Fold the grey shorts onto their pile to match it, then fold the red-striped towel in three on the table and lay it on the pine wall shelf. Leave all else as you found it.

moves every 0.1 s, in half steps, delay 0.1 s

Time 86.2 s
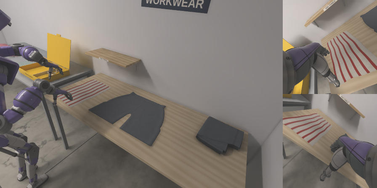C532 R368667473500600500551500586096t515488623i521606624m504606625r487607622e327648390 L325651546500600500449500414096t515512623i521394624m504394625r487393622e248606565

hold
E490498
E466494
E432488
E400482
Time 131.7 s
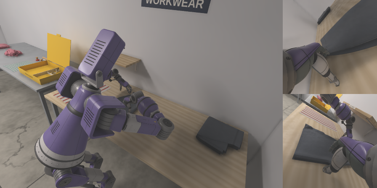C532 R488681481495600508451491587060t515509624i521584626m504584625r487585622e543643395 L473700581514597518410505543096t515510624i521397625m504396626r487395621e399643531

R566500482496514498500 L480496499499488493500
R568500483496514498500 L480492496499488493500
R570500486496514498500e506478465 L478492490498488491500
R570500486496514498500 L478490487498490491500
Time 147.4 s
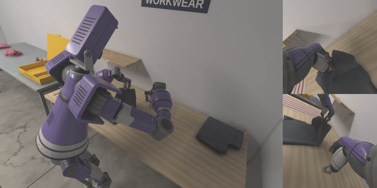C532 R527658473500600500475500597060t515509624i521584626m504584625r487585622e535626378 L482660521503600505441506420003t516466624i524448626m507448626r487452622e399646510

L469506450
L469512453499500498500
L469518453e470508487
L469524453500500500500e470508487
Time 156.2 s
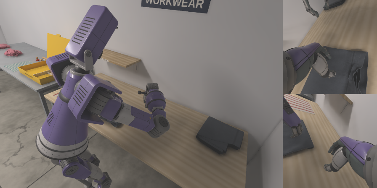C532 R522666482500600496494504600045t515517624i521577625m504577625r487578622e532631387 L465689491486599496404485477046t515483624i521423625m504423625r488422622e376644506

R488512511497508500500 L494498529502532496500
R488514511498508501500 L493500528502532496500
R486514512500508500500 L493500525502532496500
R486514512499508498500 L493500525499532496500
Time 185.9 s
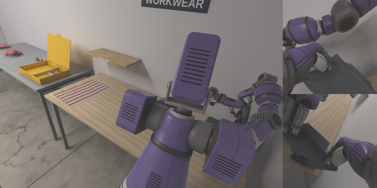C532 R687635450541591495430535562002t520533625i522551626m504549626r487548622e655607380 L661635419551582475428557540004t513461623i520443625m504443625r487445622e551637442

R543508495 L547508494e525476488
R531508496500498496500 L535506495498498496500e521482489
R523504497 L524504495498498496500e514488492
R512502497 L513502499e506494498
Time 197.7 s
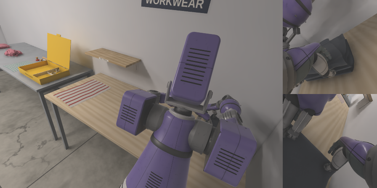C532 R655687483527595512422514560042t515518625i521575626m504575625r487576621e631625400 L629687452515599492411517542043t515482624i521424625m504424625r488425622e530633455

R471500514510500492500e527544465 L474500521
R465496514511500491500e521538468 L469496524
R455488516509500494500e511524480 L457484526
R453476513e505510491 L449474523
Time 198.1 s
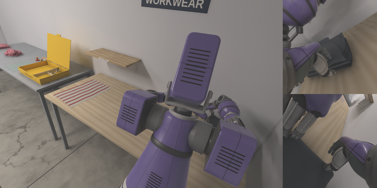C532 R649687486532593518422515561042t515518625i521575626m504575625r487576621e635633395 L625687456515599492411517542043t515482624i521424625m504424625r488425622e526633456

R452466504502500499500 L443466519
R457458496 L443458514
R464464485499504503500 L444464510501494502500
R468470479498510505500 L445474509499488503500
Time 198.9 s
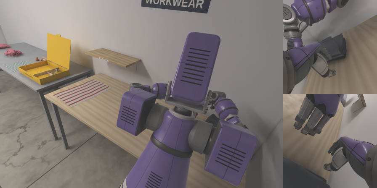C532 R633674481530594515429511569042t515518625i521575626m504575625r487576621e641637387 L601675461514599495406515529043t515482624i521424625m504424625r488425622e500625461

R465484452496522512500 L441488498502472504500
R466484447496522512500 L442490495500472504500
R465486445496522512500 L443492493500470504500
R465488445496522512500 L445492492500470504500
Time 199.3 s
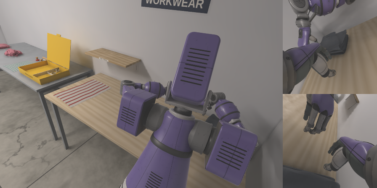C532 R626671471524597509440508580042t515518625i521575626m504575625r487576621e645641380 L589673461512599498401512509043t515482624i521424625m504424625r488425622e486621460

R467492446496522512500 L449494492500472504500
R470494447496522510500 L453496495500472504500
R472498451497524510500 L457498496500472504500
R474500452497526510500 L460500497500472504500
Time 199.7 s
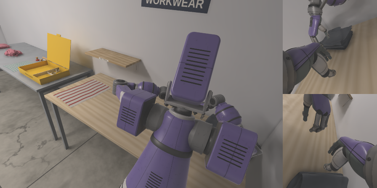C532 R618669459517598503453505588042t515518625i521575626m504575625r487576621e647645372 L578671459510600501401510488043t515482624i521424625m504424625r488425622e475619456

R478500451499528509500 L462500496499474503500
R480500452500528506500 L464500495497474503500
R482502451500528506500 L464502497498476505500
R486502450500528506500 L464502497498476505500
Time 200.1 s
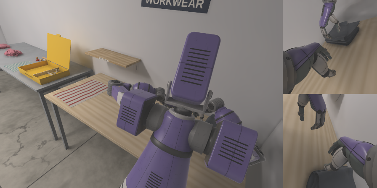C532 R613669449512599501471503596042t515518625i521575626m504575625r487576621e648649366 L569671459507600501405507469043t515482624i521424625m504424625r488425622e468618453

R489504451500528506500 L466502496499476503500
R490504448500528506500 L468502496499474503500
R492506447500528506500 L471504497497474503500
R494506448502528506500 L473504498497476503500
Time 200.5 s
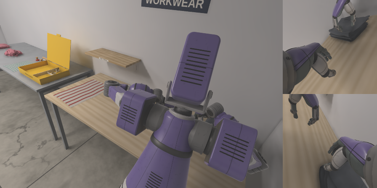C532 R610669438507600500492501600042t515518625i521575626m504575625r487576621e648653358 L562671458504600502412505452043t515482624i521424625m504424625r488425622e463618450

R496508448502528506500 L473506498498476505500e492494497
R499508449500528506500e503510464 L475506497500476504500
R501510454500524504500e502506467 L481506497499478503500
R500510463499520503500 L486506497499482503500
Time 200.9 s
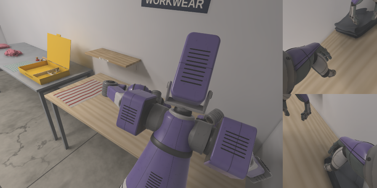C532 R609671427502600500512499599042t515518625i521575626m504575625r487576621e648656350 L556673457502600501422502437043t515482624i521424625m504424625r488425622e461617449

R499508472499514503500 L488506498499486503500
R501506480499510503500 L493504499499490503500
R501502491501506502500 L497502499
R500502496
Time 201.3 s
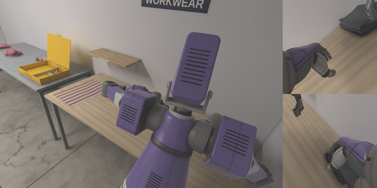C532 R609672420500600500524500597042t515518625i521575626m504575625r487576621e648657345 L554673457500600500430500429043t515482624i521424625m504424625r488425622e461618449

hold
hold
R506498509t500503500i500497500m500497500r500497500
R512496519500498500500t500509500i500491500m500491500r500492500
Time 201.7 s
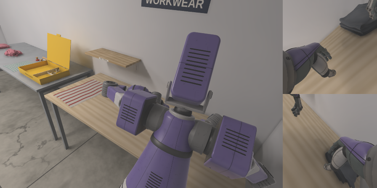C532 R609672420500600501525500597042t515518625i521575626m504575625r487576621e648657344 L554674457500600500430500428043t515482624i521424625m504424625r488425622e461618449

R521494530502498499500t500503500i500496500m500497500r500493500
R528494538502498499500t500509498i500495499m500497499r500493500
R535492548502496499500t500502500i500497500m500497500r500499500
R540492555504496498500t500504500i500495500m500495500r500496500
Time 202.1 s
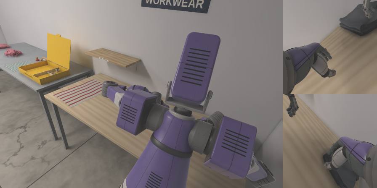C532 R613671425500600501524499597030t515524624i521569625m504570625r487568621e648656347 L554674457500600500430500429043t515482624i521424625m504424625r488425622e461618449

R544494560504496498500
R546494559504496498500i500499500m500499500
R546496559504496498500t501511497i500494498m500497499
R547496558504496498500t500501500i500499500m500498500
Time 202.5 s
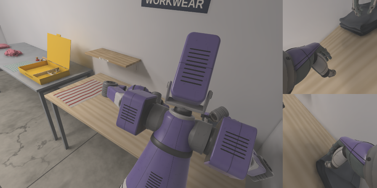C532 R622670438501600503521497598022t515528624i521564625m504565625r487565621e649654352 L554674457500600500430500429043t515482624i521424625m504424625r488425622e461618449

R546498559504496500500t500504499i500497499
R546498559504496500500t500508498i500495499m500497499
R547500558504496498500t499499500i500501500m500499500
R547500557504496498500t499496501i500503501m500501500
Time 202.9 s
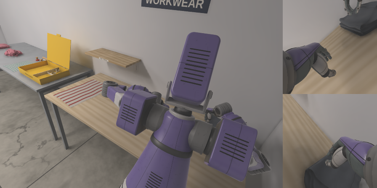C532 R632670450501600505518495598012t516534623i521560624m504563625r487564621e649651358 L554674457500600500430500429043t515482624i521424625m504424625r488425622e461618449

R549502558504496498500t499493502
R550502560504494498500
R552504559504494498500
R551506557504494498500e497476536
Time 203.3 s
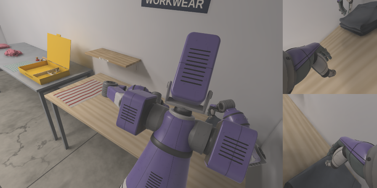C532 R642670463501600507514493599018t515531624i521563625m504564625r487564621e649648366 L554674457500600500430500429043t515482624i521424625m504424625r488425622e461618449

R550510555504494498500
R548514554504494498500
R541520553504496500500
R532526547502496499500
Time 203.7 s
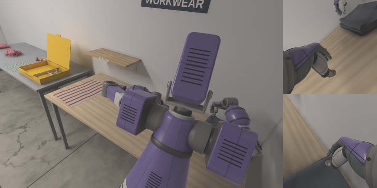C532 R653672475501600509509491599018t515530624i521563625m504564625r487564621e647643374 L554674457500600500430500429043t515482624i521424625m504424625r488425622e461618449

R520536533502498499500
R509542518
R504540505
R502532499
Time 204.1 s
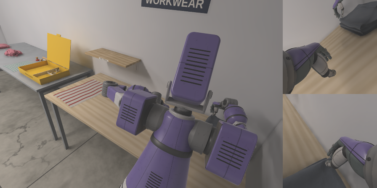C532 R658679482501600510507490599018t515530624i521563625m504564625r487564621e643642381 L554674457500600500430500429043t515482624i521424625m504424625r488425622e461618449

hold
hold
R500500500
hold
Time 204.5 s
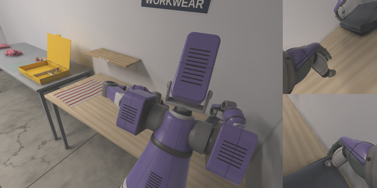C532 R658683482501599510507490599018t515530624i521563625m504564625r487564621e642643381 L554674457500600500430500429043t515482624i521424625m504424625r488425622e461618449

hold
R498502501
R498504501
R500506500
R500506500
R501506502
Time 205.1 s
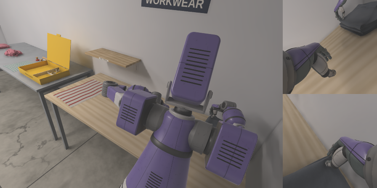C532 R658684482501599510508490599018t515530624i521563625m504564625r487564621e642643381 L554674457500600500430500429043t515482624i521424625m504424625r488425622e461618449

R501506502
R500506500
R500508500
R500508500
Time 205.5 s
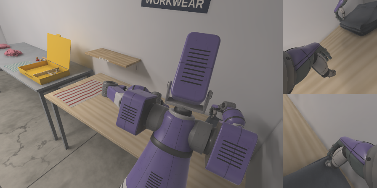C532 R658685482501599510507490599018t515530624i521563625m504564625r487564621e642644381 L554674457500600500430500429043t515482624i521424625m504424625r488425622e461618449

R500506500
R500506500
R501506502
R501508502
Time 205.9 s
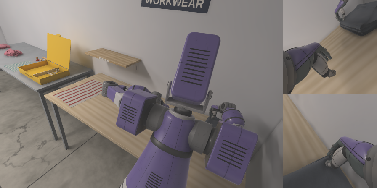C532 R658686482501599510507490599018t515530624i521563625m504564625r487564621e641644381 L554674457500600500430500429043t515482624i521424625m504424625r488425622e461618449

R500506500
R500506500
R500506500
hold
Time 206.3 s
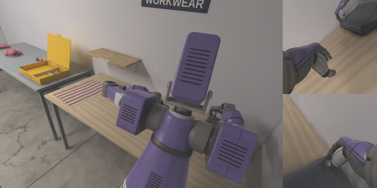C532 R658688483501599510507490599018t515530624i521563625m504564625r487564621e641644382 L554674457500600500430500429043t515482624i521424625m504424625r488425622e461618449

hold
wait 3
R500502500
R501504502
R501506502
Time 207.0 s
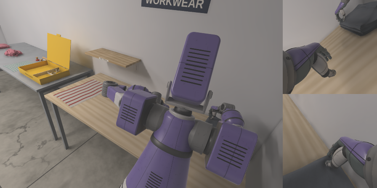C532 R658688483501599510507490599018t515530624i521563625m504564625r487564621e641644382 L554674457500600500430500429043t515482624i521424625m504424625r488425622e461618449

R500506500
hold
R500504500
R501504502
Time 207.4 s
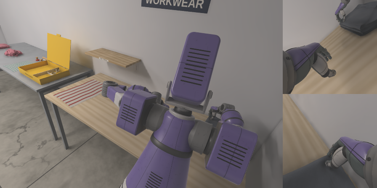C532 R658689483501599510507490599018t515530624i521563625m504564625r487564621e640645382 L554674457500600500430500429043t515482624i521424625m504424625r488425622e461618449

R501504502t501500500
R500504500
R500506500m500499500
hold
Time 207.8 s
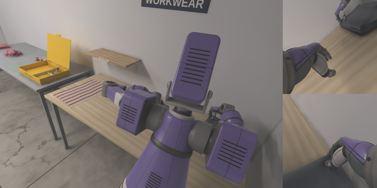C532 R658690483501599510507490599019t515530624i521563625m504564625r487564621e640645382 L554674457500600500430500429043t515482624i521424625m504424625r488425622e461618449

Rr501499500
Rm499500501
Rt500501501
hold
Rr499500500
R500500500
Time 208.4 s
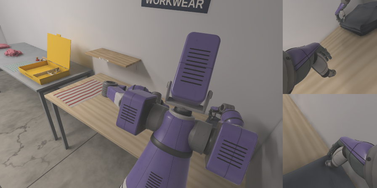C532 R658690483501599510507490599018t515530625i521563625m503563626r488563621e640645382 L554674457500600500430500429043t515482624i521424625m504424625r488425622e461618449

R500494500t500494500i500506500m501507500r500506500
R500486500t501487499i500511500m501514499r500510500
R499470498t501485499r500510500
R498458494t500487499m500506500
